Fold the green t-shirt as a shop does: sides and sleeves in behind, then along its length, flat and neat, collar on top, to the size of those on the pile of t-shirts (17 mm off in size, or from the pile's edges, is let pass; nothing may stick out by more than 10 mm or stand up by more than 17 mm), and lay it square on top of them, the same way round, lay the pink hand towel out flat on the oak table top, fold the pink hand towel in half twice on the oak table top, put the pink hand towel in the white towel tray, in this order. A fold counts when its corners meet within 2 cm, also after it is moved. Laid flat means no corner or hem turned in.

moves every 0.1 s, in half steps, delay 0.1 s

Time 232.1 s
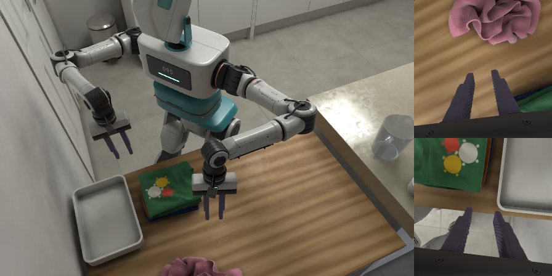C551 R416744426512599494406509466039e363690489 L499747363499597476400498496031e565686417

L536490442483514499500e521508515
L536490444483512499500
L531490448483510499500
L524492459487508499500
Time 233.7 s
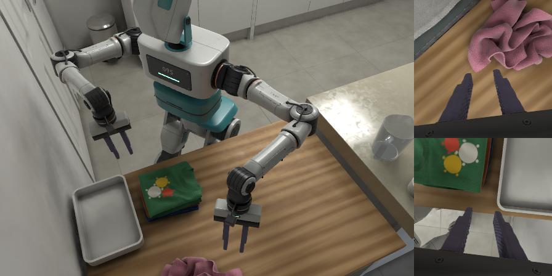C551 R416744426512599494406509466039e363690489 L513754341495595471402501520038e567690417

L514560481520516494503e452500469
L513556480520516494500
L513550483517514494500
L510542486514510496500
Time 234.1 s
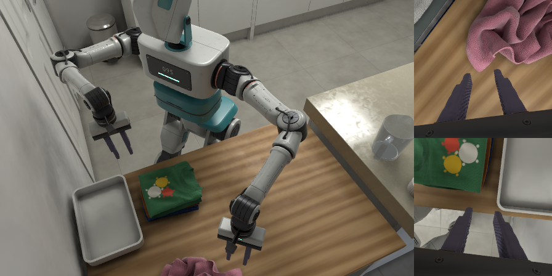C551 R416744426512599494406509466039e363690489 L516767337496599487405500532041e556690410

L508528490510506496500
L504512495503504498500
L502502499500502500500
L500500500
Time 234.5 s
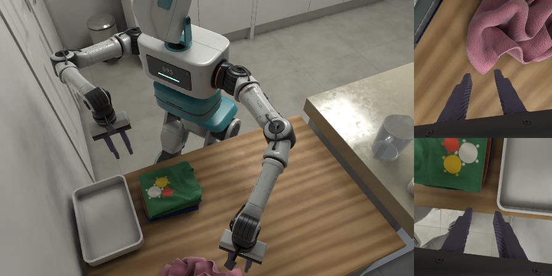C551 R416744426512599494406509466039e363690489 L518773335498600495407500538041e548693406

hold
L500502500
L500508500
L500518500
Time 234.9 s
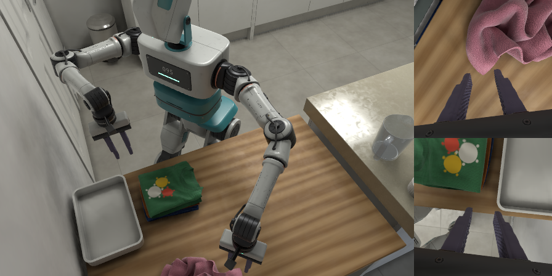C551 R416744426512599494406509466039e363690489 L518774335498600495407500538041e549694406

L499532498
L499542498
L501546497
L501544497
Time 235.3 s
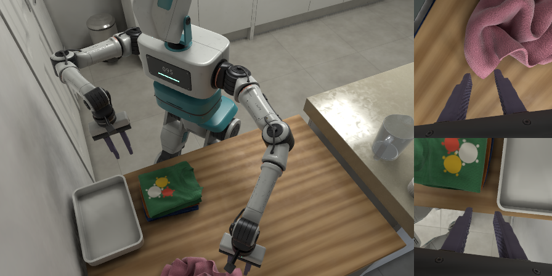C551 R416744426512599494406509466039e363690489 L518781334498600495407500538041e548696405

L499536498
L499524498
L499512498
hold
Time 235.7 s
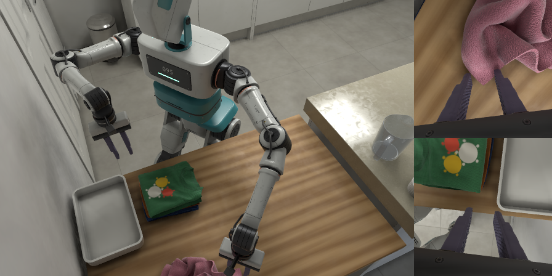C551 R416744426512599494406509466039e363690489 L518788334498600495407500538041e546700405

hold
L500504500500500500495
hold
hold
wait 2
